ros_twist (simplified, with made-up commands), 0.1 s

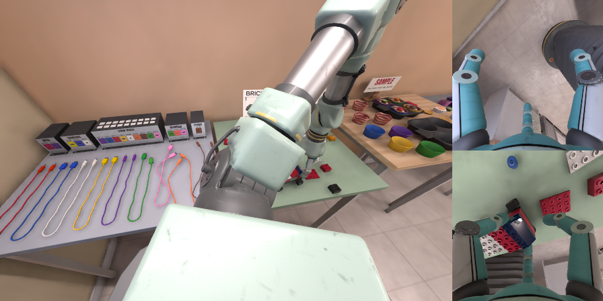R -201 -523 70, -1 2 -100, -85 52 2, 69, tips 0 -44 145, 32 18 144, -39 24 146. L 269 408 260, 0 0 -100, 25 -97 0, 142, tips 0 82 147, 71 -41 147, -71 -41 147. Base. Head -80 45. Camera 35 -80 556, 12 -70 -71, -98 -17 0

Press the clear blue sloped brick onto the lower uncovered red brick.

right_twist: {linear: {x: 0.000, y: 0.000, z: 0.000}, angular: {x: 0.00, y: 0.00, z: 0.00}}
right_gripper: {position: 0.077}
right_thumb: {thumb_x: 0.000, thumb_y: -0.009, thumb_z: -0.001}
right_index: {index_x: 0.016, index_y: 0.011, index_z: -0.002}
right_middle: {middle_x: 0.000, middle_y: 0.000, middle_z: 0.000}
left_twist: {linear: {x: 0.000, y: 0.000, z: 0.000}, angular: {x: 0.00, y: 0.00, z: 0.00}}
left_gripper: {position: 0.142}
left_thumb: {thumb_x: 0.000, thumb_y: 0.000, thumb_z: 0.000}
left_index: {index_x: 0.000, index_y: 0.000, index_z: 0.000}
left_middle: {middle_x: 0.000, middle_y: 0.000, middle_z: 0.000}
cmd_vel: {linear: {x: 0.000, y: 0.000}, angular: {z: 0.00}}
head: {pan: 0.00, tilt: 0.00}
